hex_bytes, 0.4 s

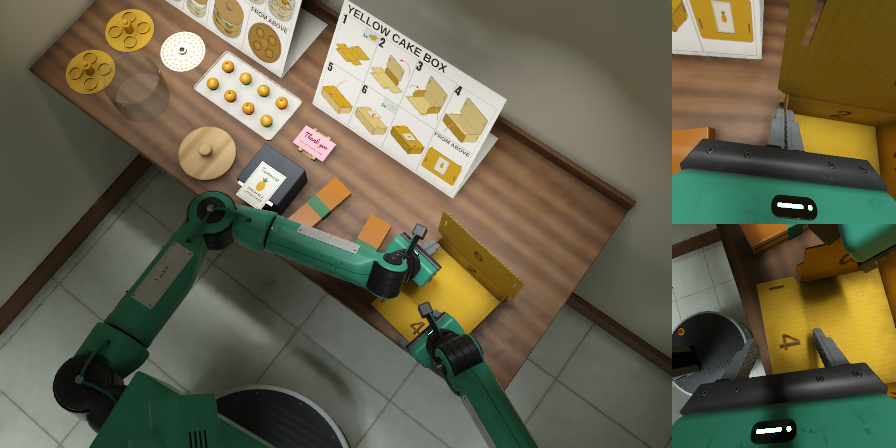R 96 1625 298, -33 84 43, 75 -5 66, 78. L 135 1605 474, 50 71 49, 69 1 -72, 1. Base. Camera 1670, -5 95 31, 100 5 0

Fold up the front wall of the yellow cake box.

7FF80182F8367FB7B446F800800800800800800FFF800800800
